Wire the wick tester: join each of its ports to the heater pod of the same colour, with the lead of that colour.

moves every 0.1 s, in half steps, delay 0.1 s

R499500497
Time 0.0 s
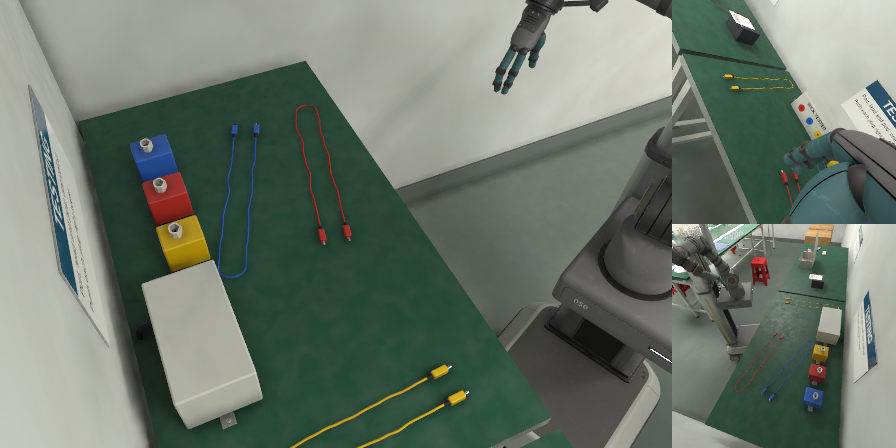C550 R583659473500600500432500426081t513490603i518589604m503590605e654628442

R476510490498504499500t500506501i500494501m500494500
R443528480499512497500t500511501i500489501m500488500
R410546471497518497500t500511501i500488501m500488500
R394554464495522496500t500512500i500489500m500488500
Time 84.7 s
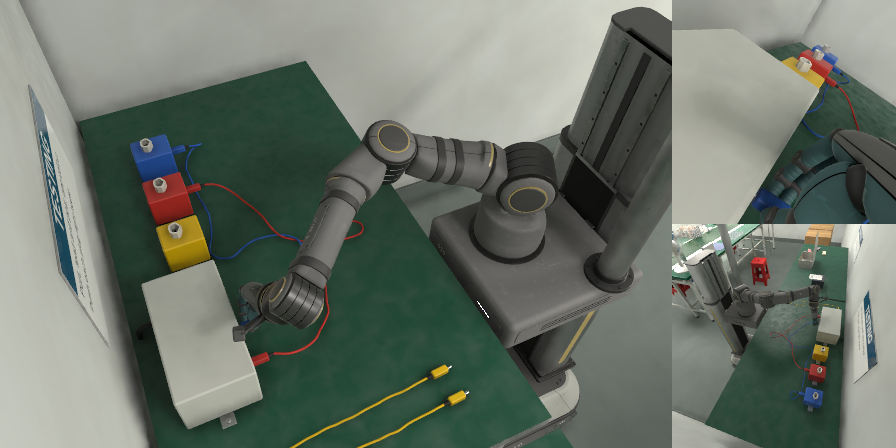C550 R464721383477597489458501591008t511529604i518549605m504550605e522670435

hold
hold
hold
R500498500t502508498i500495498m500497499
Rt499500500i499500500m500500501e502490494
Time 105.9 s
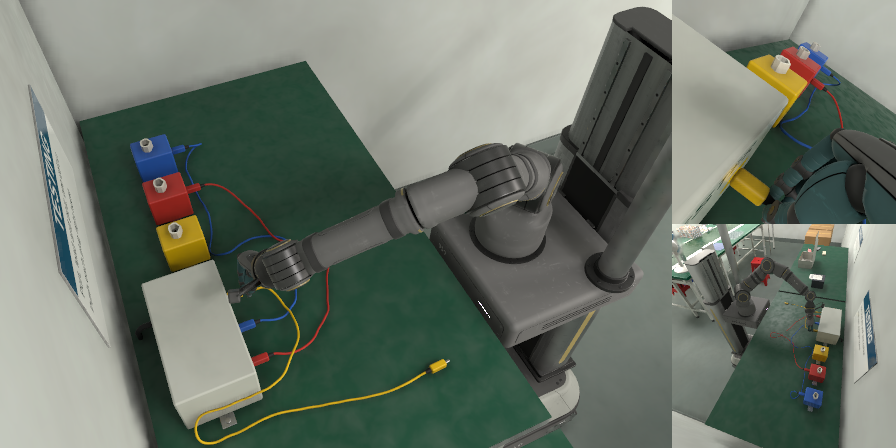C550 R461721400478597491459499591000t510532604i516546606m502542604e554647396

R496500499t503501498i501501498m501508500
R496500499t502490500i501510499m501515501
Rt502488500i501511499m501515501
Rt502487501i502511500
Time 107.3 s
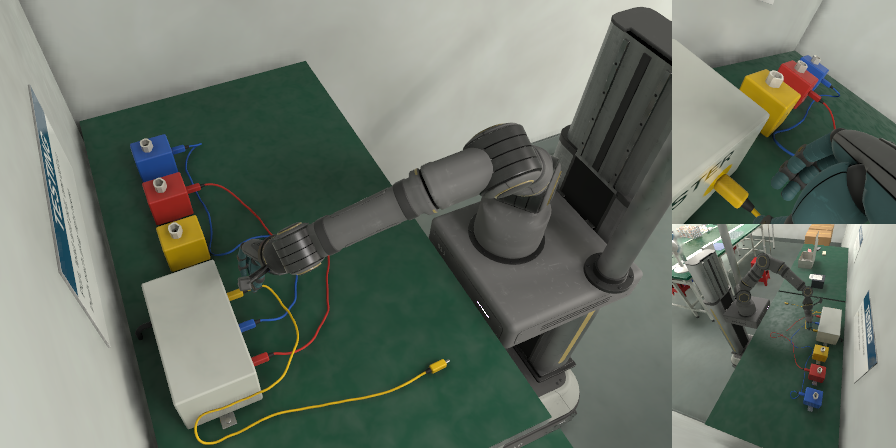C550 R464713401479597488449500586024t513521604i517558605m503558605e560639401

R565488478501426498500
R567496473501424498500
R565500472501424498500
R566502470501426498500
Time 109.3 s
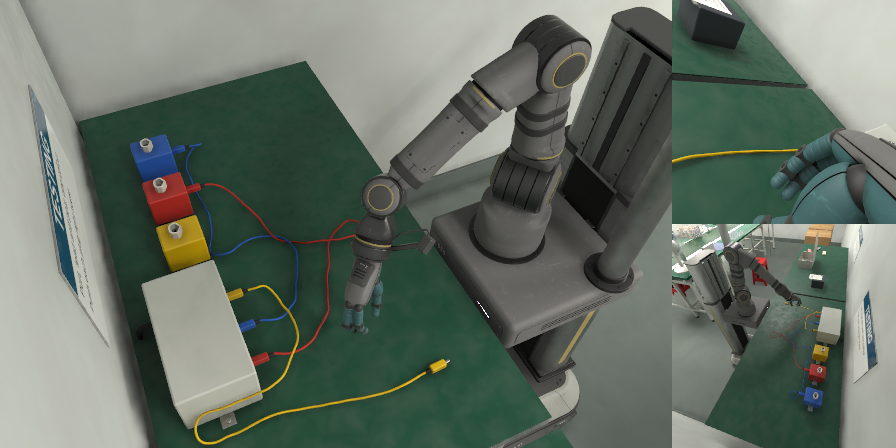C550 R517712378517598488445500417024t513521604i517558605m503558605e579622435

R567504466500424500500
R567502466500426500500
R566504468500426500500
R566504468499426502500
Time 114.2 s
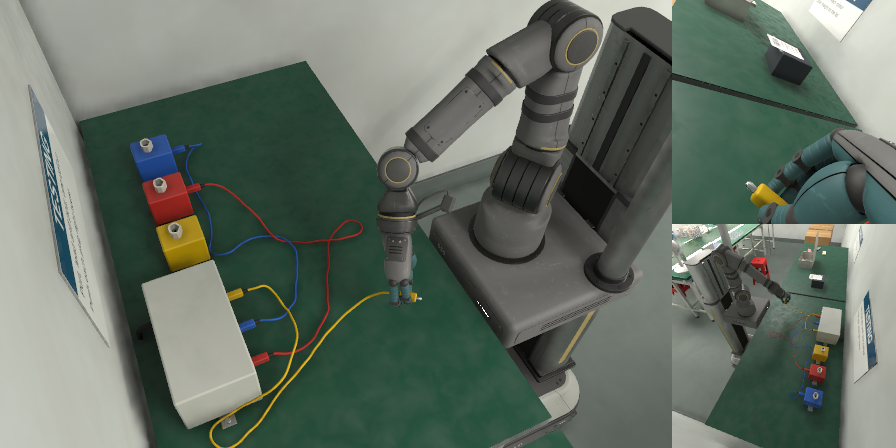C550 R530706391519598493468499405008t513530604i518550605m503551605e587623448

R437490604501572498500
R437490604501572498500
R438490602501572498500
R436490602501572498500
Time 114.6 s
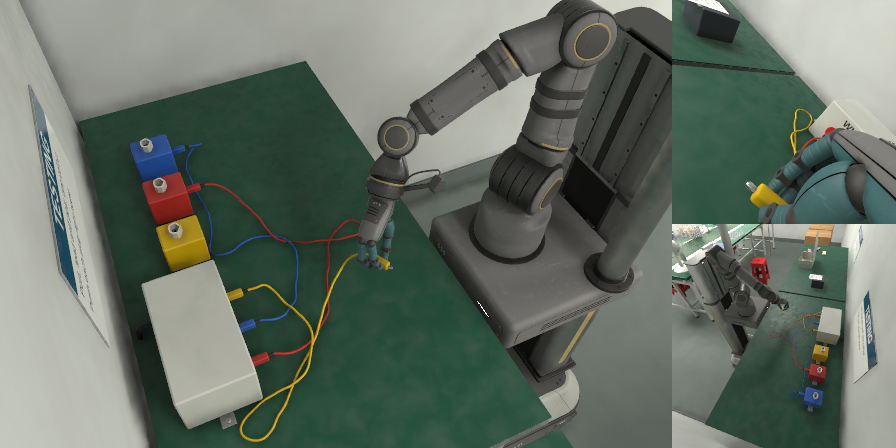C550 R520705407516598485433500426008t513530604i518550605m503551605e594624453

R436490602500572500500
R436490602500572500500
R438490602500574500500
R436490602500574500500
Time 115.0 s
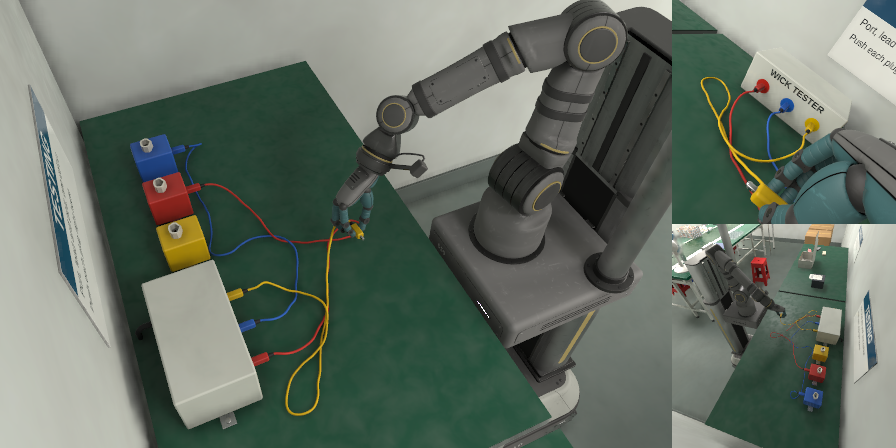C550 R509703424510597479409500458008t513530604i518550605m503551605e598624451

R437490600500574500500
R434492596500572500500
R426498589500572500500t502516494m501494497
R416506576500572500500
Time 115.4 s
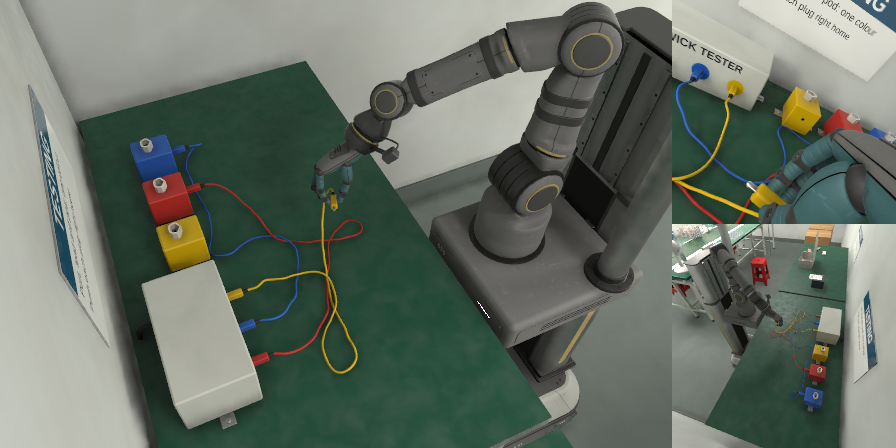C550 R499701440501597477400501499008t513530604i518550605m503551605e595623446

R403520554500572500500
R396530528500572500500
R398536503500568500500
R404538488499564502500
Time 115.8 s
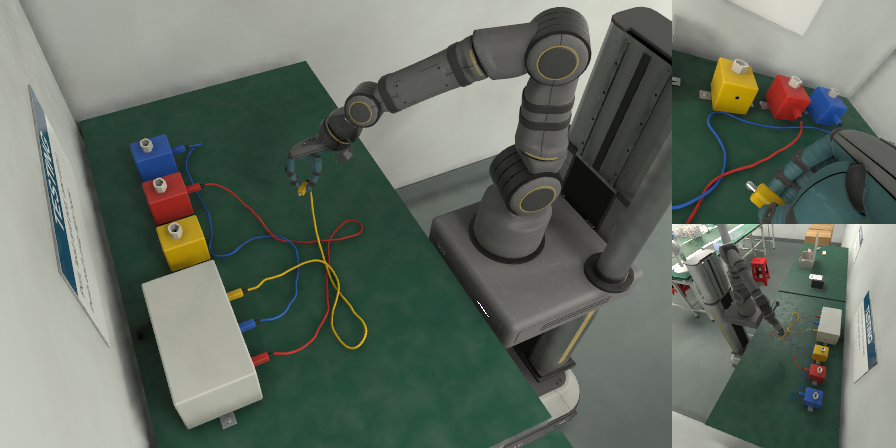C550 R486704449493597478406502534008t513530604i518550605m504551605e582622440

R406538478499562502500
R403540474500566504500e393536428
R398544470501570503500
R395546467503572503500
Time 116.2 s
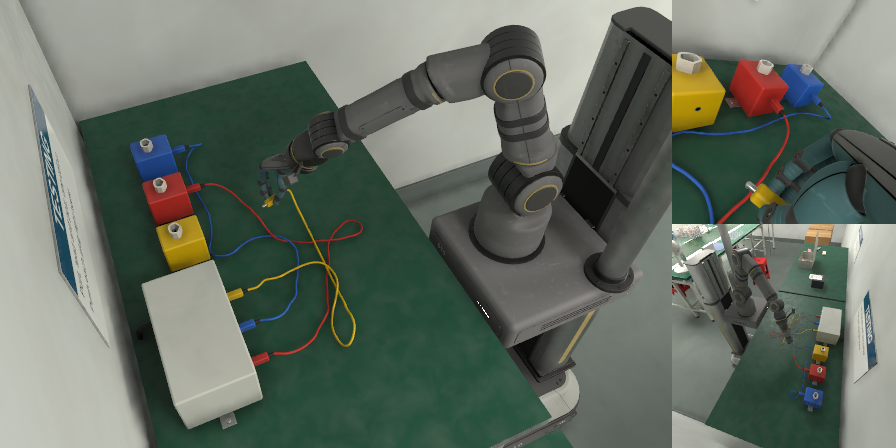C550 R468711446485597481428502569008t513530605i518550605m504551605e565625433

R400548465503568503500
R407550463503556503500
R428544469501540503500
hold
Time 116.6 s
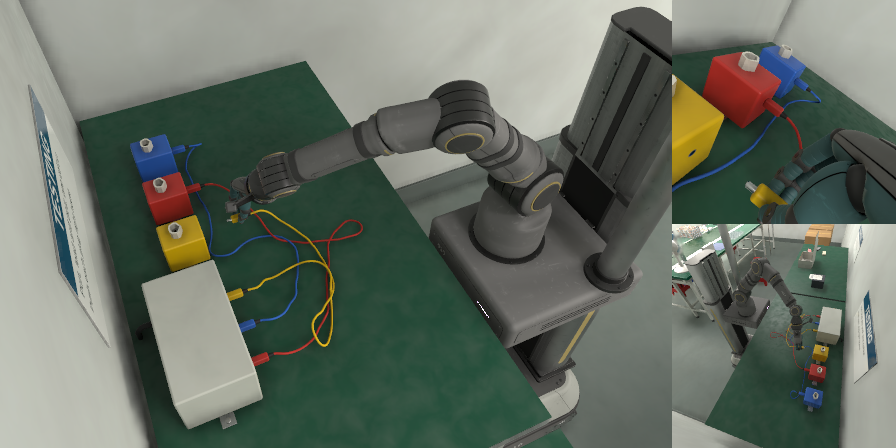C550 R452719441478597489457501590008t513530605i518550605m504551605e547637419

R482512491
hold
hold
R500500500
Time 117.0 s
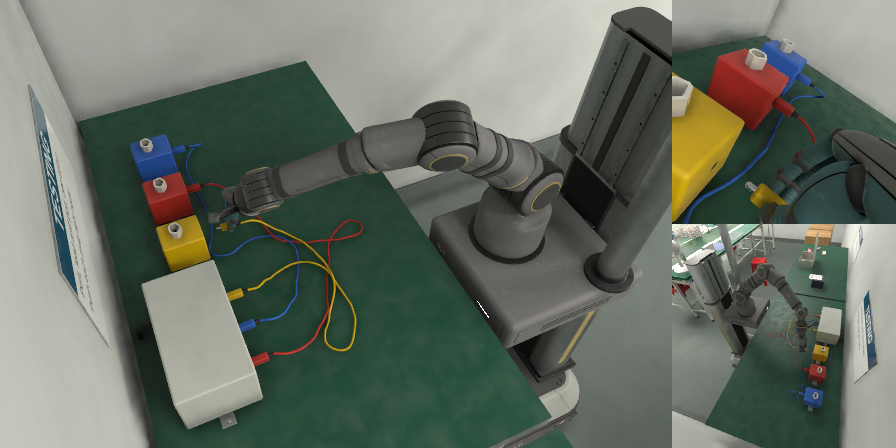C550 R448721439477597490463501593008t513530605i518550605m504551605e542643416

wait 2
R488498493500496500500
R475496486502490501500
R468498483
R471498486
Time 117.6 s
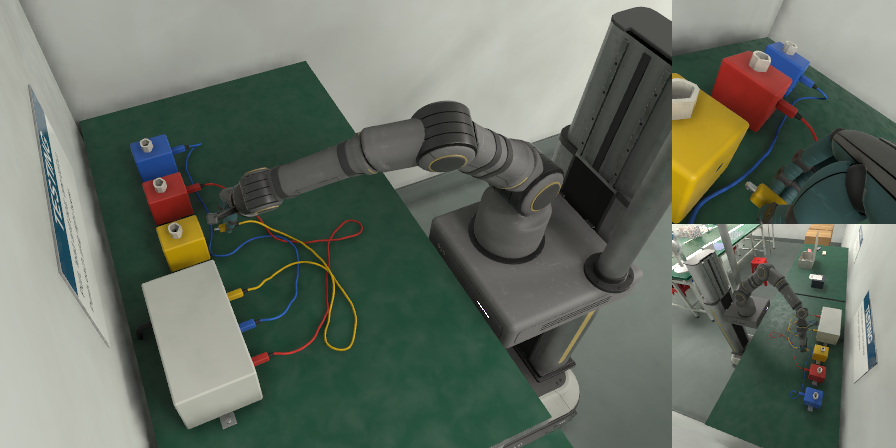C550 R446721438477597490461501592008t513530605i518550605m504551605e541644416

R478498489500498500500
R482498491
R483500493
R485500494t503516494
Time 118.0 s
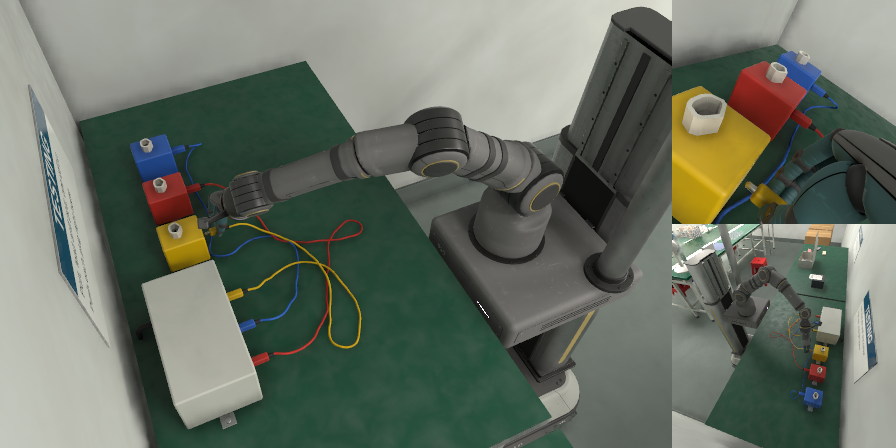C550 R442721436477597490459500591008t513530605i518550605m504551605e539646416

R487500495
R487500495
R487498495
hold
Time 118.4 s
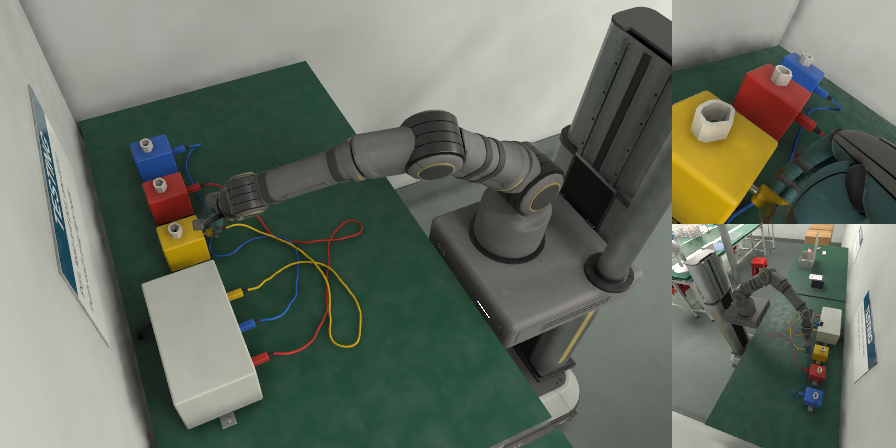C550 R441721435478597490459500591008t512530604i518550605m504551605e537648416

R497498497
R503500499
Rt506516494
hold
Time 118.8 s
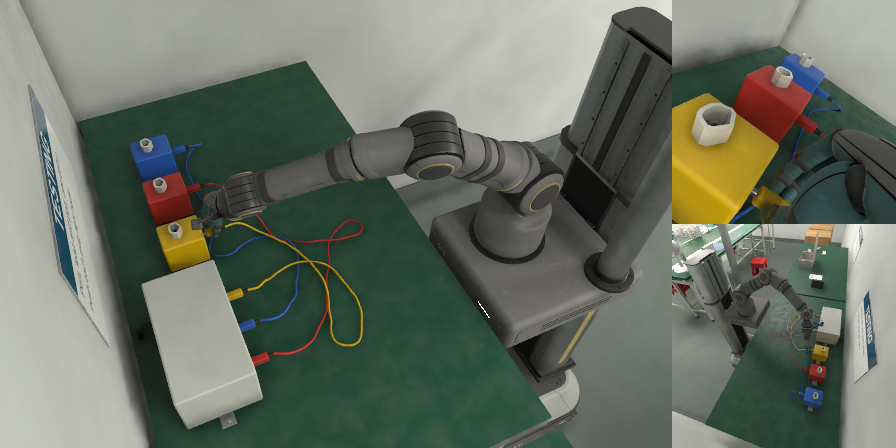C550 R440721435478597490459500591008t512530604i518550605m504551605e537648416

hold
hold
hold
R500496500t502508498i500494498m500497499
R503494499t499500500i500499500m500499500
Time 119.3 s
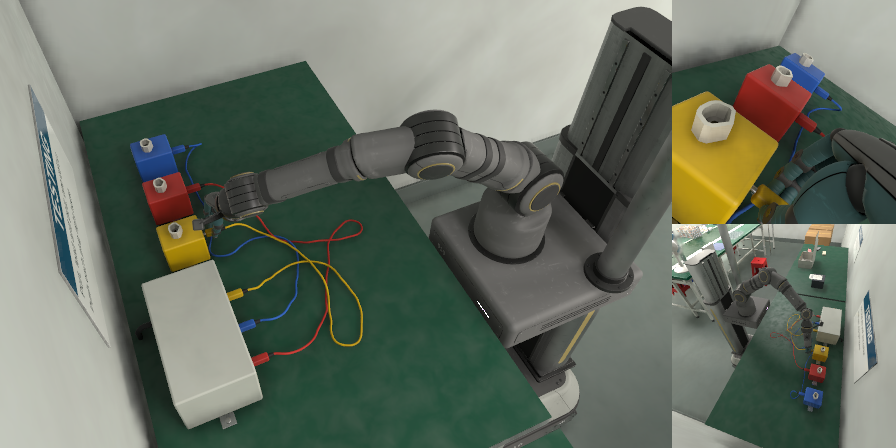C550 R441721435477597490459500591008t513530604i518550605m504551605e538648416

Rt500499500i500501500m500501500
Rt500499500i500502500m500502500
R501500503t500499500i500502500m500503500
R505500504t500498500i500502500m500503500
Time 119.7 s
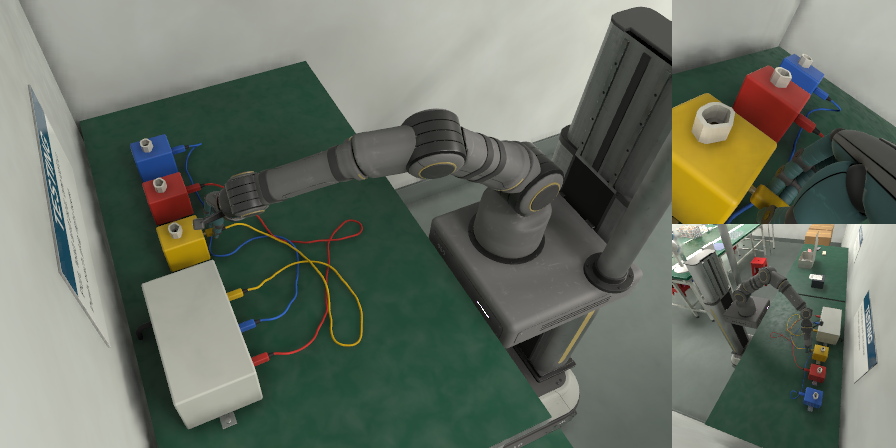C550 R441720435477597490459500591012t513528605i518552606m504552605e538647416

R516502508t500496500i500503500
R527504513501500498500t500498500m500500499
R530504516t500497500m500499500
R529504514m500500501
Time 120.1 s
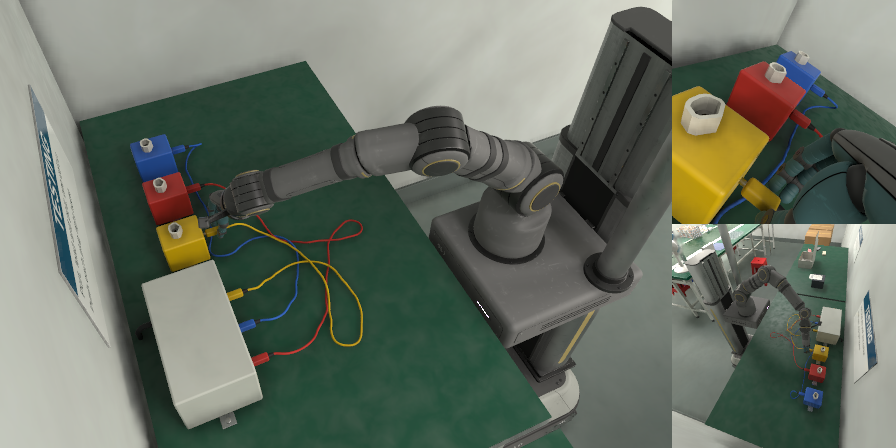C550 R443721436477597490459500591017t513525605i518555606m504555605e539646416

R518504509
R510502506
hold
hold
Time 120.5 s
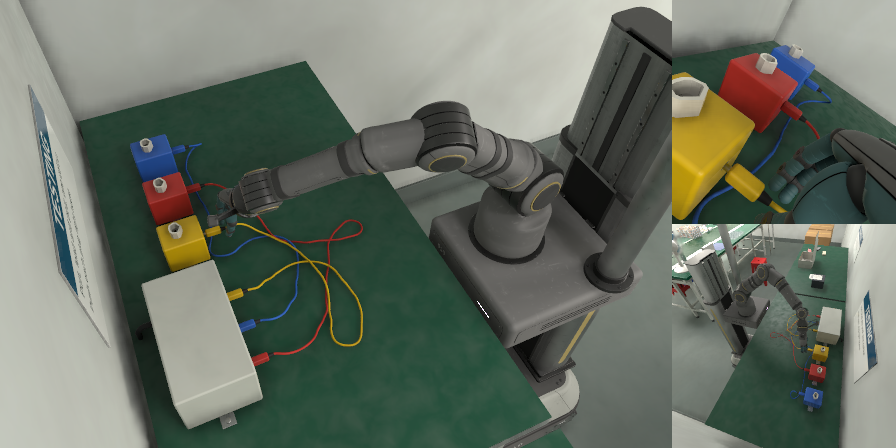C550 R447722438478597490459500591019t512523605i518556606m504555606e541644416

hold
R499498497t500505500i500496500m499496500
Rt500507500i500494500m499494500
Ri500493500
Rt500507499i500493499m500494499
R498500499t500506499i500493499m500494499
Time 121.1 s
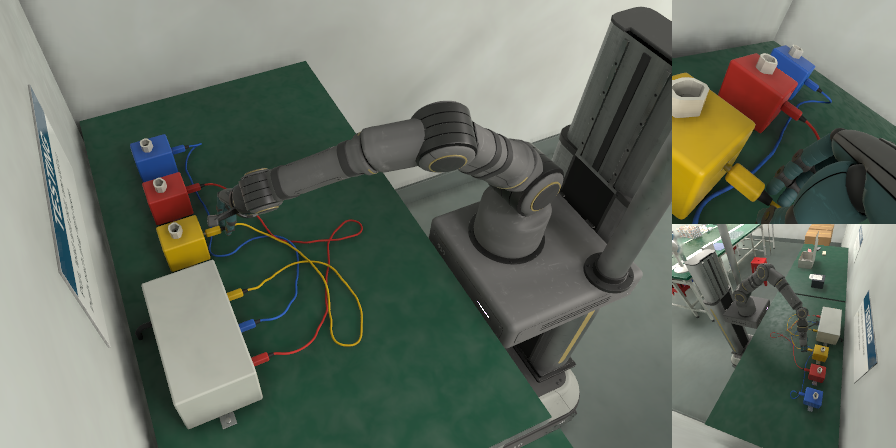C550 R447721438478597490459500591009t513529605i518551606m503550606e541644416

Rt500506500i500494500m500494500
Rt500500499i500499500m500495500
Rt501500499m500495500
R497500501m500494499
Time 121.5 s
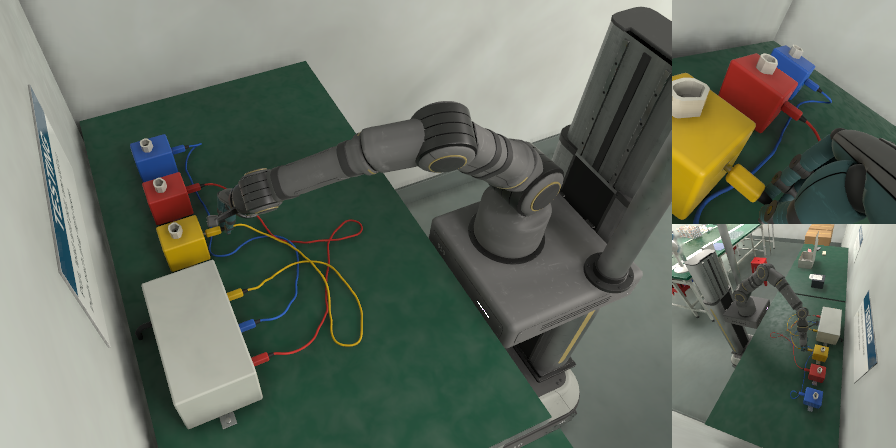C550 R447721438478597490459500591002t512531605i518547607m503544606e541644416

R496500500t501513496i499490497m501497498
R494500500t502523493i498485495m501495497
R492500499t504529488i498481492m501494495
R489500496
